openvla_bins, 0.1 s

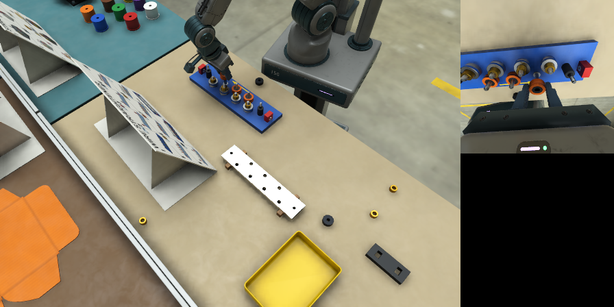R -20 -272 1158, 29 32 90, -70 -58 43, 33. Base. Camera 883, -4 -55 -83

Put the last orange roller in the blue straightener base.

128 131 133 128 128 128 0 128 128 128
